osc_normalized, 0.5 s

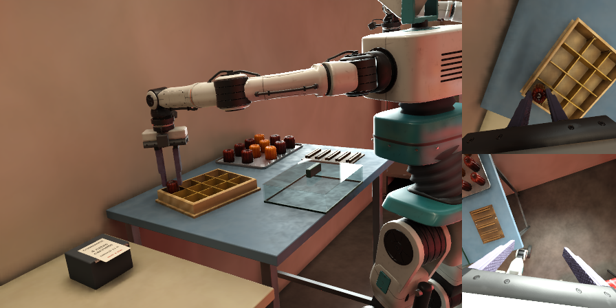R 447 -288 256, 0 0 -100, 0 -100 0, 128. L 448 627 65, 0 -1 -100, -52 -86 1, 36. Base. Camera -806 1012 508, 87 -41 -28, -45 -89 -10

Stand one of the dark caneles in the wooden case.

[0.000, 0.000, 0.000, 0.000, 0.000, 0.000, -1.00, -0.001, -0.001, -0.050, 0.016, -0.007, 0.000, 0.23, 0.000, 0.000, 0.000]
